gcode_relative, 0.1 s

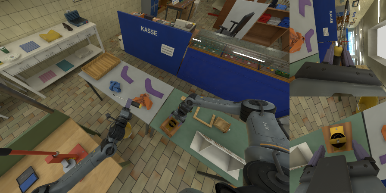R 353 -382 216, -9 25 -96, 94 33 0, 90. L 546 -65 488, 79 -61 -12, -10 -31 94, 27. Base. Camera 222 -29 1057, 48 -22 -85, -42 -91 0

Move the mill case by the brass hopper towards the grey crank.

T1 G91 G1 X-0.6 Y1.0 Z-13.3
T2 G91 G1 X0.0 Y0.0 Z0.0 A0.0 B0.0 C0.0 S0.0
